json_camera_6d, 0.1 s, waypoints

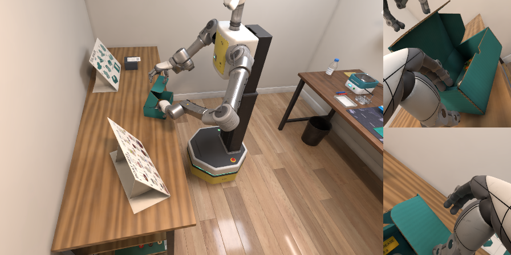R -223 -306 1434, -34 71 61, -91 -8 -41, 67, tips 12 10 134, 25 96 136, 7 91 135, -11 44 66. L -192 -105 1455, -34 41 85, 39 88 -27, 46, tips 13 -20 134, 26 -81 135, 7 -81 136, -11 -43 72. Base. Camera 1022, 6 -72 -69
{"right": {"position": [-0.223, -0.306, 1.434], "rotation": [0.245, 0.697, -0.674, -0.907, -0.082, -0.414], "gripper": 0.067, "thumb": [0.012, 0.010, 0.134], "index": [0.025, 0.096, 0.136], "middle": [0.007, 0.091, 0.135], "ring": [-0.011, 0.044, 0.066]}, "left": {"position": [-0.192, -0.105, 1.455], "rotation": [0.853, -0.243, 0.463, 0.395, 0.879, -0.266], "gripper": 0.046, "thumb": [0.013, -0.020, 0.134], "index": [0.026, -0.081, 0.135], "middle": [0.007, -0.081, 0.136], "ring": [-0.011, -0.043, 0.072]}, "base": [0.000, 0.000, 0.000]}

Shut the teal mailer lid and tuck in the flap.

{"right": {"position": [-0.221, -0.323, 1.423], "rotation": [0.243, 0.699, -0.672, -0.907, -0.083, -0.413], "gripper": 0.077, "thumb": [0.011, 0.004, 0.134], "index": [0.026, 0.098, 0.136], "middle": [0.007, 0.096, 0.136], "ring": [-0.011, 0.044, 0.069]}, "left": {"position": [-0.193, -0.104, 1.456], "rotation": [0.853, -0.243, 0.463, 0.396, 0.878, -0.269], "gripper": 0.046, "thumb": [0.014, -0.019, 0.134], "index": [0.026, -0.081, 0.135], "middle": [0.007, -0.082, 0.135], "ring": [-0.011, -0.043, 0.072]}, "base": [0.000, 0.000, -0.001]}
